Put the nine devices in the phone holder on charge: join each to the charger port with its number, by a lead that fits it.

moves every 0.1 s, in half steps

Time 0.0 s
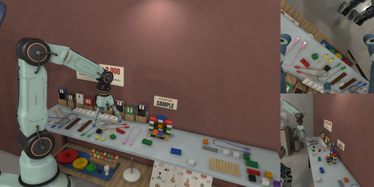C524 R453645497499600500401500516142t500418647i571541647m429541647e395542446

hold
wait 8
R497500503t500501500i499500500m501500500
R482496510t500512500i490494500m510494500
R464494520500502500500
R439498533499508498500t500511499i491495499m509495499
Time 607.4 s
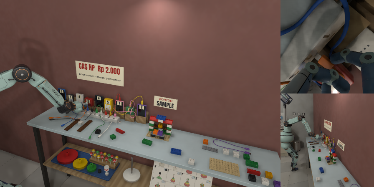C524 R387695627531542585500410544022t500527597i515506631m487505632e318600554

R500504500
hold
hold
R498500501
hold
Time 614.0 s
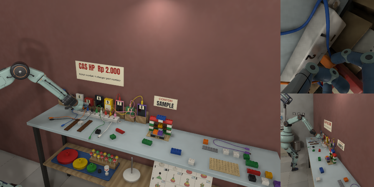C524 R387697625521566572518425563023t500527598i516507631m487508632e316596554

R500504500491500504500t500456534i503504502m493503501
R500504500489500505500i504505501m492504501
R502498499489500505500t500470515i503503501m493503501
R500496497488502504500t500475508i501501500
R500490500488506504500t500476508i500499500m495503502
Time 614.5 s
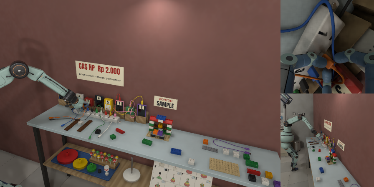C524 R387695625519573566521432570022t500488629i519512633m481510632e314594555

R501484502491506504500t500478506
R501482502491506504500t500484504
R501484502490508503500t500494502m499502501
R501488502488508504500t500508499
R501494502491506501500t500512498
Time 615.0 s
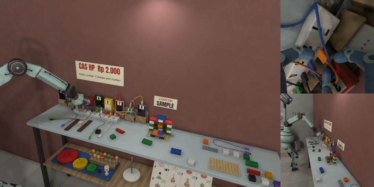C524 R387691625520580556528440575036t500468635i519511633m479511633e311591556

Rm501502501
Rt500505499m501502500
hold
Rm501501500
Rm501501500
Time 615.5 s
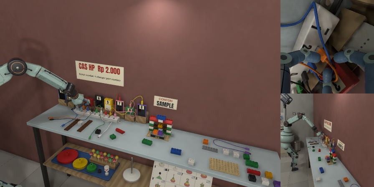C524 R387691625521581555529441575029t500478633i519511633m480512633e311590557

Rm502501500
hold
hold
Rm501501500
hold
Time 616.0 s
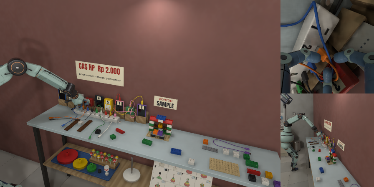C524 R387691625521581555529441575027t500478633i519511633m482511633e311590557

hold
hold
Rm499500500
hold
hold
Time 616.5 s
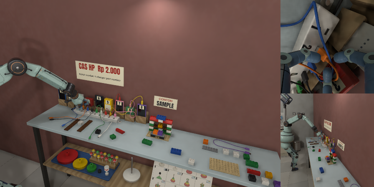C524 R387691625521581555529441575027t500478633i519511633m482511633e311590557

hold
hold
hold
hold
hold
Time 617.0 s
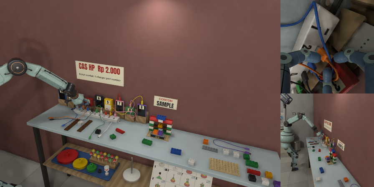C524 R387691625521581555529441575027t500478633i519511633m482511633e311590557

hold
hold
hold
hold
hold
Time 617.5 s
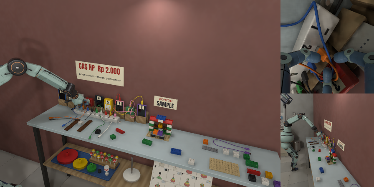C524 R387691625521581555529441575027t500478633i519511633m482511633e311590557

hold
hold
Rm499500500
hold
hold
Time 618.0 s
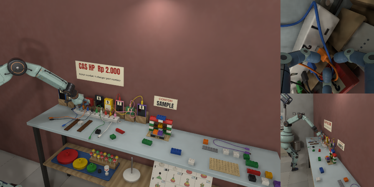C524 R387691625521581555529441575027t500478633i519511633m481511632e311590557

hold
hold
hold
hold
hold
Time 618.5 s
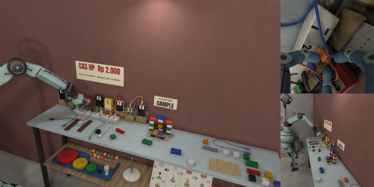C524 R387691625521581555529441575027t500478633i519511633m481510632e311590557

hold
hold
hold
Rm500501501
hold
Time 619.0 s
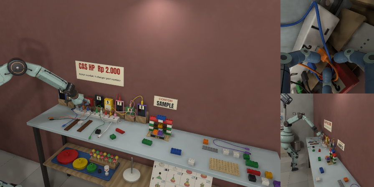C524 R387691625521581555529441575027t500478633i519511633m481511632e311590557

R501500502t500506500i494497500m505498501
R501498504t500502499i498499499m502499499
R503498508t500506497i492496495m508496495
R502500506t500504500i495497500m505497500
Ri497498501
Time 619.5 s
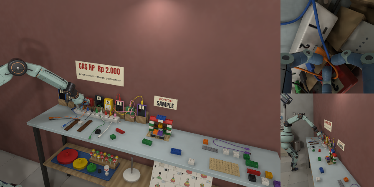C524 R387691626521581555529441575014t500484631i513508630m487507630e311591557

R498504497t500500501i498499502
R498506494t500501499i497498498m503499498
R499508491t500503498i495497497m505498496
R499508491t500504498i495497497m506497496
R498510494i497498498m503499498
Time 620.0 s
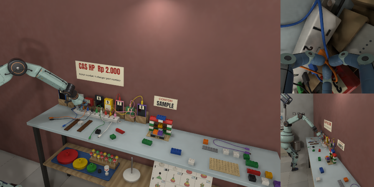C524 R387692624521581555529441575007t500487631i510506631m491505630e311590557

R499512498
R500516500m502499499
R501518502t500502499i496497498m503498499
R501520502t500502499
R501522502t500503499i495496498m504497498
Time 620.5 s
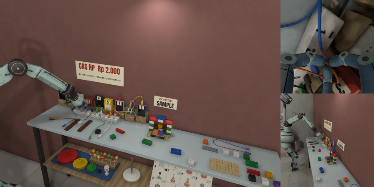C524 R387694624521581555529441575006t500488630i509507630m492506630e312592557

R502516503i495495497m505496498
R505516504t500503499i494495497
Rt500504498i493494496m506495497
R501516502t500501500i496496499m503497499
Ri498496499m501497500
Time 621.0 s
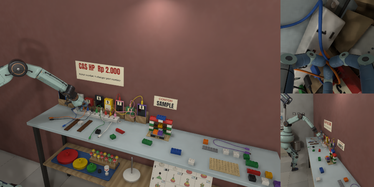C524 R387695624522581555529441575006t500489630i509508630m492507630e312592557

hold
Ri497496499m502497499
Rt500501500i496495498m503496499
R501514502
R501506502t500499500i499497499m500498500
R501494502t500494502i505500502m494501502
R499484498t500490503i509503503m490504503
R496476491t500491502i509504502m490505503
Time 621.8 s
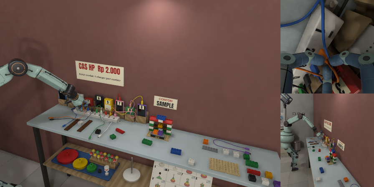C524 R387693624521581555529441576014t500484632i513508631m488507631e311591556

R490478475t500495501
R488482467i502501500
R491488474m499500500
hold
hold
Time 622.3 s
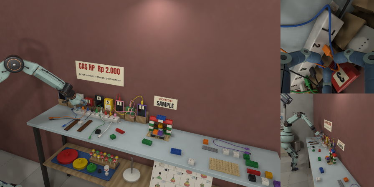C524 R385689618522581555529441575026t500479633i518511632m481511633e309585553

hold
R495486486t500501500m501500500
R491472467498500501500t500504498i496498498m505497497
R489460447491502504500t500503500i498499500m503499500
R486458433480502510500t500504498i494497497m506497497
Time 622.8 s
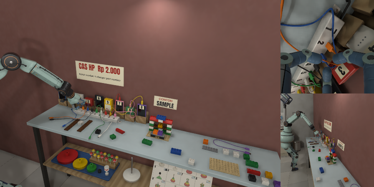C524 R383684612521582553530443577021t500482632i516509632m484509631e307579550

R487460431467502516500t500499501i501500501m499501501
R490466431456504522500t500503498i495497497m505497497
R494470430450506524500t500499501i502501502m498501502
R495474432448508523500
R496478434445508523500
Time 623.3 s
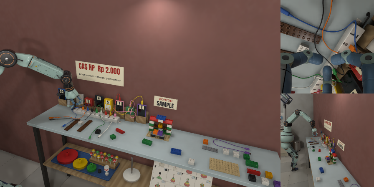C524 R380675593505598519540481590018t500482632i515508632m486508632e305576548

R495480435446506524500
R495482432448506523500
R495486432449506522500
R495490432455506520500
R495498435463504517500
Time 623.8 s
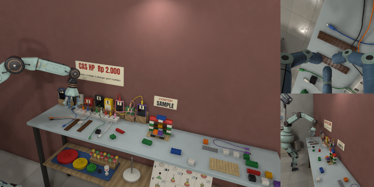C524 R378670574485596475544529585020t500482632i516509633m484509633e312587551

R497508448475502510500
R498516467
R497512482496500501500
hold
hold
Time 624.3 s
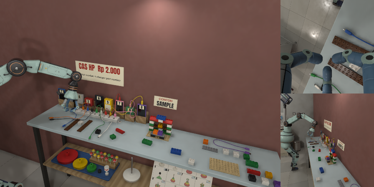C524 R377672565481591464543540581020t500482632i516509633m484509633e314589551

hold
B500498500
B499495500
B498490500
B497484500
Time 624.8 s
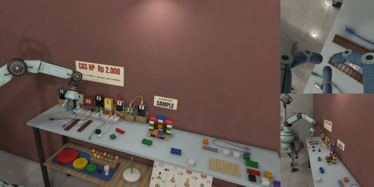C524 R379672565481591464543541581020t500482632i516509633m484509633e316589550

B496479500
B495474500
B494471500
B493467500
B493466500
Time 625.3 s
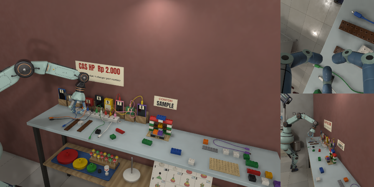C524 R393672559481591464543541581020t500482632i516509633m484509633e330589545

B493465499
B493463499
B493463500
B493465500
B494468500
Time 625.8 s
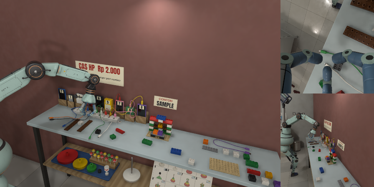C524 R412672552481591464543541581020t500482632i516509633m484509633e348589538

B494471500
B495474500
R500500500 B496478500
B497483500
B498489500
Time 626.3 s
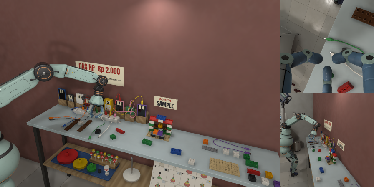C524 R424673547481591464543541581020t500482632i516509633m484509633e361590533

B499494500
hold
hold
hold
E492500
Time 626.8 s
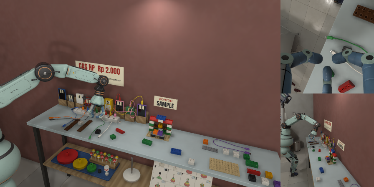C524 R425672547481591464543541581020t500482632i516509633m484509633e362590533

E469500
E436500
E404500
E382500
E377500
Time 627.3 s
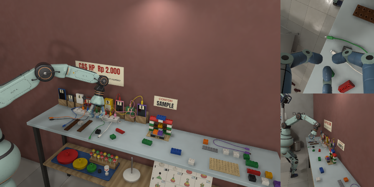C524 R425672547481591464543541581020t500482632i516509633m484509633e363590533

E390500
E418500
hold
hold
hold
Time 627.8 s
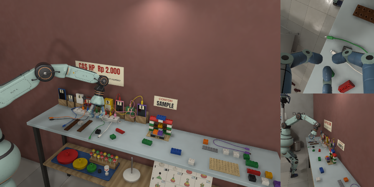C524 R426672547481591464543541581020t500482632i516509633m484509633e363590533

hold
hold
hold
hold
R498516502
R497532504
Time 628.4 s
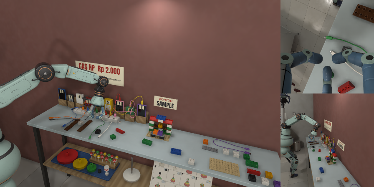C524 R425675547481591464543541581020t500482632i516509633m484509633e363590533

R497536506
R497530504
R498518502
hold
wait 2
Rt500506506
